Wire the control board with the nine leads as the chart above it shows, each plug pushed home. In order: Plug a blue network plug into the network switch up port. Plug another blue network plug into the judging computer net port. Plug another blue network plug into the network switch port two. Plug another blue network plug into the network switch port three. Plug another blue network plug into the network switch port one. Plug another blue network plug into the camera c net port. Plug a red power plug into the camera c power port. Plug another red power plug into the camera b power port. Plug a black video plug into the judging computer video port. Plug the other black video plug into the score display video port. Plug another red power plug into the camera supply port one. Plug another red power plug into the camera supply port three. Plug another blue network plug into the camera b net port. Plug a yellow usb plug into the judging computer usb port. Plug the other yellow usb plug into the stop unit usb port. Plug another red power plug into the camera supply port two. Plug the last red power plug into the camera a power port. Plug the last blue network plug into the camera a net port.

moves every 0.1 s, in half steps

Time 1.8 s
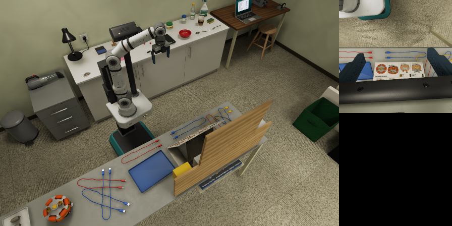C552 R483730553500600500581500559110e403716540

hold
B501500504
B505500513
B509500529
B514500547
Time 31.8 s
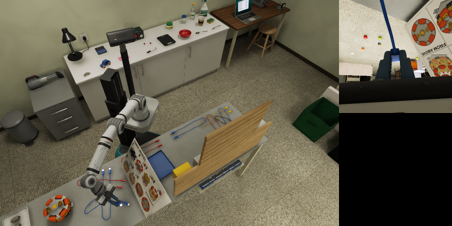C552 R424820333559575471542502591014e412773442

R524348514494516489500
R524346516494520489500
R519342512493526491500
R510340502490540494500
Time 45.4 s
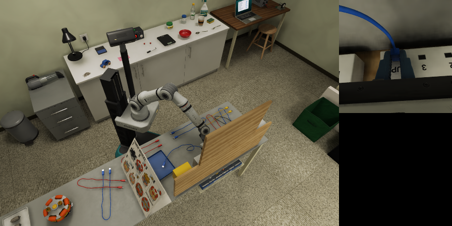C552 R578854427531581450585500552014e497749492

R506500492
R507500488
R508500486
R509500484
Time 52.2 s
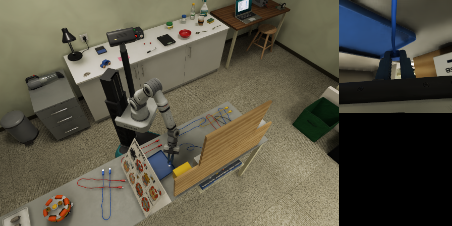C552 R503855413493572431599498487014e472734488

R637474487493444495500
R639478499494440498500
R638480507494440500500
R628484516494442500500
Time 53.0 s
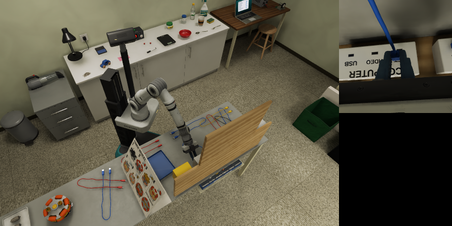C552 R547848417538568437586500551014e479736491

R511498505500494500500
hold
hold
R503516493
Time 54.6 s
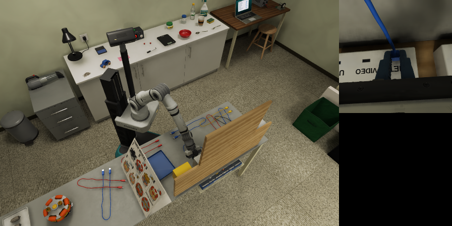C552 R551854411538569438585500552014e485742485

hold
hold
R506500490
R507500488
R508500486
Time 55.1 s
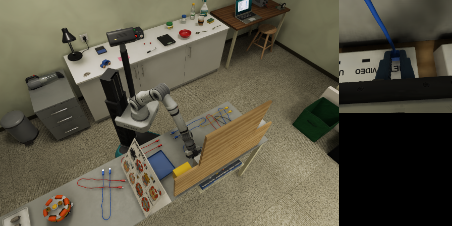C552 R552854410538569439585500552014e485742485

R509500484
R509502484
R507500488
hold
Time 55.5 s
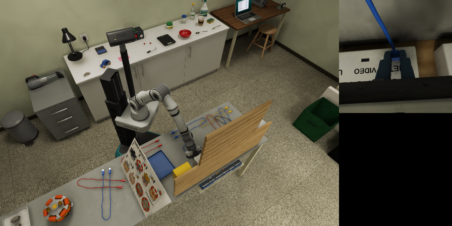C552 R552854409538569439585500552014e485743484

hold
R506500492
R502500496
R501500498
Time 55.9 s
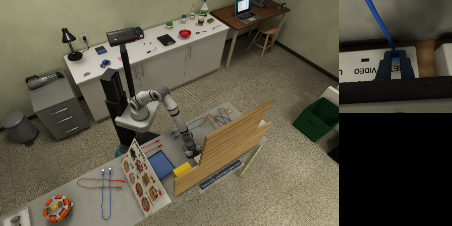C552 R552854409538569438585500552014e485743485

R500500500
R499500502
hold
hold
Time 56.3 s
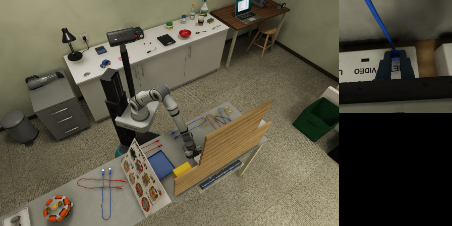C552 R552854410538568438585500552014e485743485

hold
R500500500
R500500500500500500514
hold
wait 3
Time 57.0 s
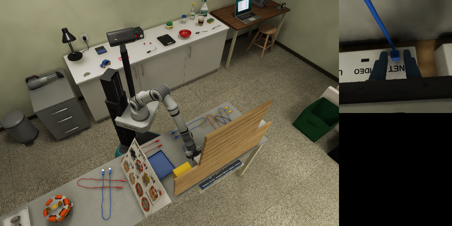C552 R552854410538568438585500552028e485743485

hold
R497498503
R487488521
R474474543501502498500
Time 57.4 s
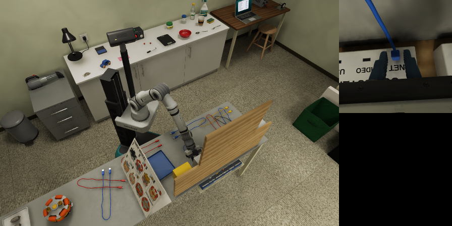C552 R551853412538569438585500552028e484742486

R459458567500510496500
R451450577499522491500
R456448555499546482500
R464452529498568473500
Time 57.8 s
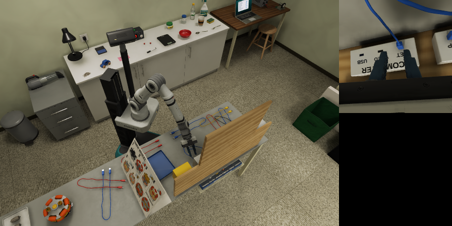C552 R543844424533566432592493538028e478732497

R460466523500580474500
R451476536505584478500
R438488561511584485500
R433500585517584490500
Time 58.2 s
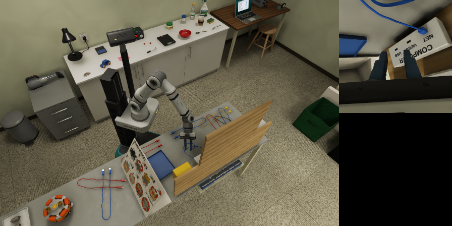C552 R533839431501565424596478482028e479730505

R433508611521580496500
R436512627526576500500
R445516638530568506500
R454522637532560507500
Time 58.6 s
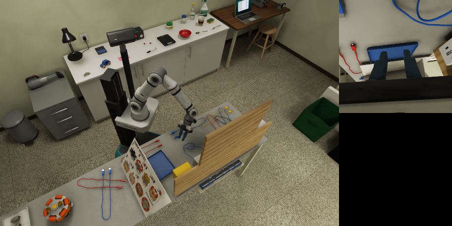C552 R519842459464577448570486430028e480729511

R464534624529548508500
R471546603526538506500
R481554561517524505500
R488550523
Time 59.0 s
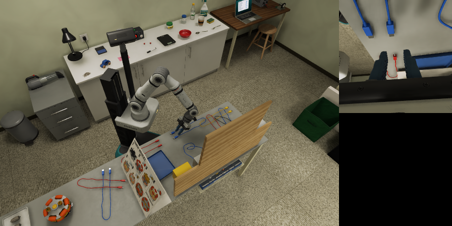C552 R514851477451582469553499415028e484731513

R494534504
hold
hold
hold
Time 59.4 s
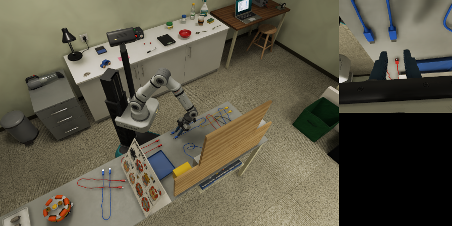C552 R513854477451582470552500415028e486733512

R499528502
R497554503501500498500
R495564502
R496550500
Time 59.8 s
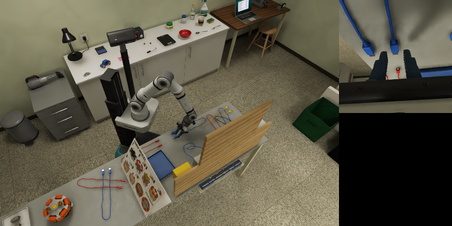C552 R512863477452582470552500415028e491737510

R496528500
hold
hold
R500500500
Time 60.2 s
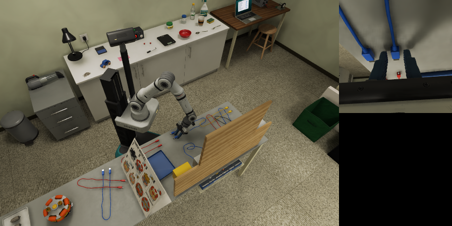C552 R512866477452582470552500415028e494739510

R500502500
R498506499
R496508498500498500500
R496508498
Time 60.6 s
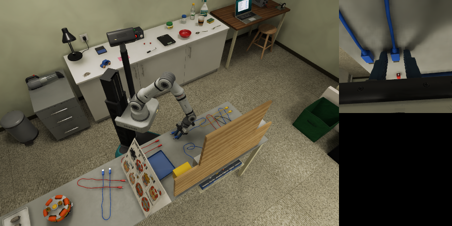C552 R512867477452582470553500415028e494739509

R498506499
hold
hold
R500502500500500500472
hold
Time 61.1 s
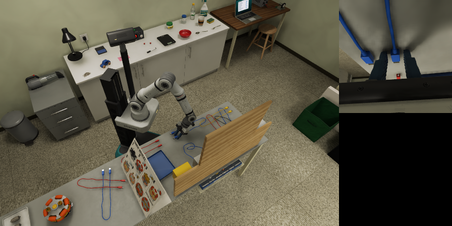C552 R512867477452582470553500415026e495739509

hold
hold
hold
hold
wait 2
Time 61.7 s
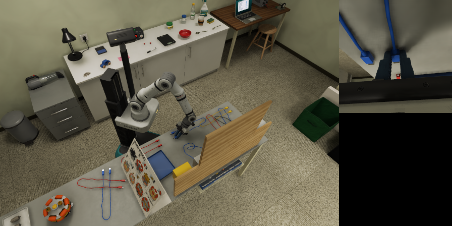C552 R512867477452582470553500415014e495739509

R505472498502498501500
R518446492504490500500
R556436480509472493500
R594448465515452489500
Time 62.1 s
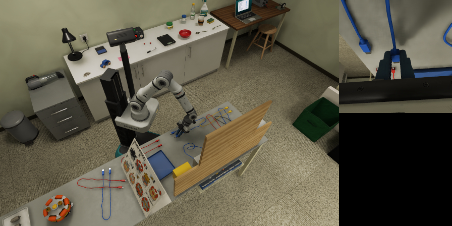C552 R516859475456584468560501420014e490735511

R622464455516438487500
R630478452512432488500
R633486451507430488500
R633488451505428489500
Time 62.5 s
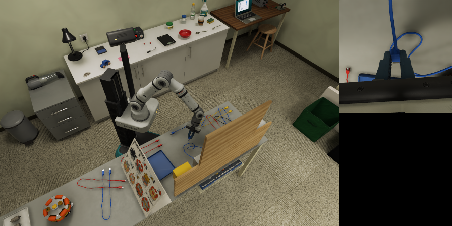C552 R542853466479590462589502455014e491737510

R633486451499426491500
R635484452495426491500
R634482454490426494500
R632480453487428495500
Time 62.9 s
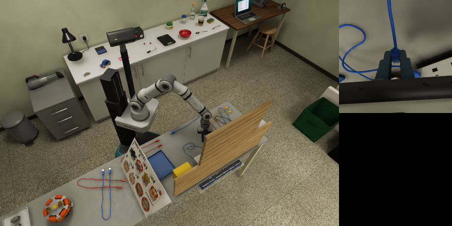C552 R569850456504589455600497505014e496742507

R622480457484432496500
R609480463482440497500
R584484470484454498500
R560488480488466497500
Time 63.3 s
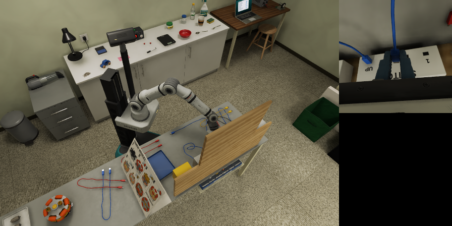C552 R591846448525584452589499545014e502748504

R532494490492480499500
R512496496496492498500
hold
hold
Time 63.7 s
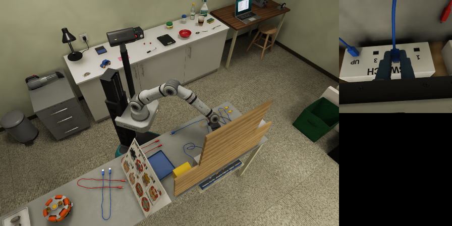C552 R595845447530582451585500553014e503749503

R504524495
R507544488498500499500
R509552484
R508536486
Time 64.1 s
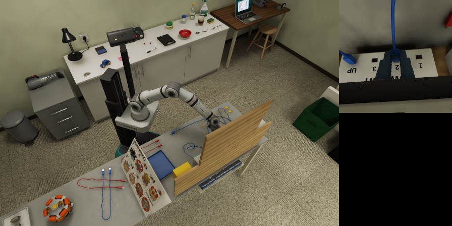C552 R596852445530582451585501553014e506753501

R506516490
R506506490
R504500491
R504498491
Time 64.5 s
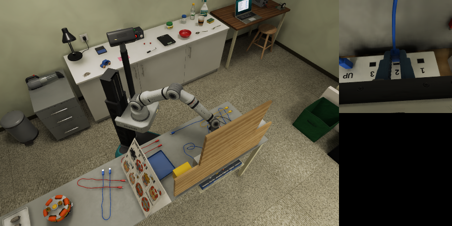C552 R598855443530582451585500553014e508756500

R506498490
R507500488
R507500488
R505500487
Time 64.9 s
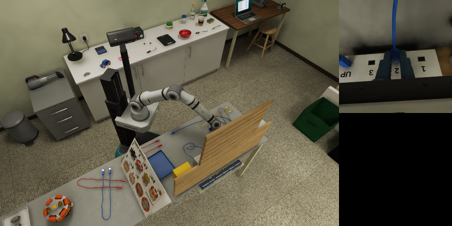C552 R599854441530582451585500553014e508757499

R505500489
hold
hold
R504500491
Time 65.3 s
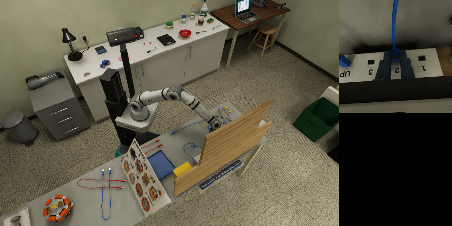C552 R599854440530582451585500553014e509757498

R507500488
R508500486
R508500486
R508500486
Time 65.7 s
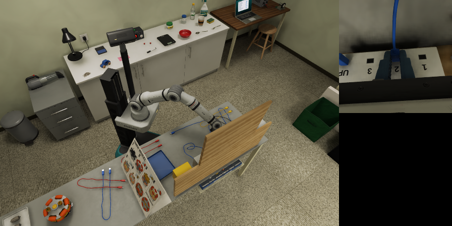C552 R600854439530582451585500553014e509758498

hold
hold
hold
R502500494
R501500498
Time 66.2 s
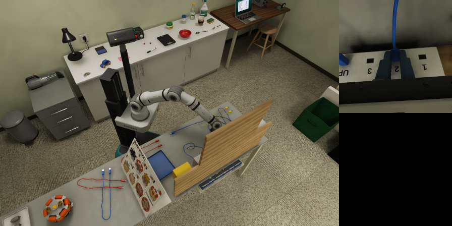C552 R600854439529582452585500553014e509758498

R499500502
hold
R497500503
hold
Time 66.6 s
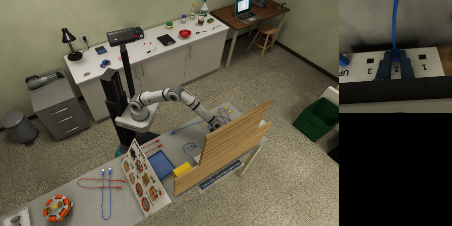C552 R600854439530582451585500553014e509758498

hold
R499500502
R500500500502500501514
hold
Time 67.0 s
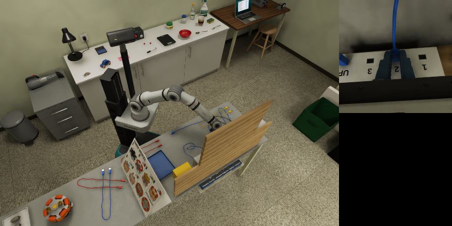C552 R600854439530582451585500553014e509758498

hold
hold
hold
hold
R499498502
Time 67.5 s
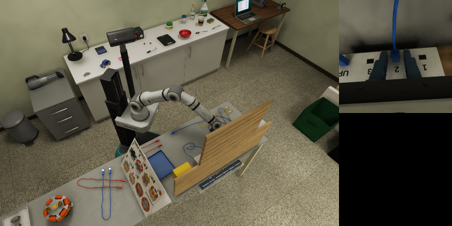C552 R600855439530582451585500553028e509758498

R489486517
R479472539
R473458565498502499500
R484456576498504499500
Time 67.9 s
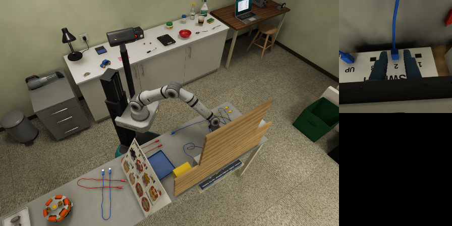C552 R596850446530582451585500552028e505752502

R530462564496508500500
R579472544496510500500
R604486537496512500500
R602488540498512499500
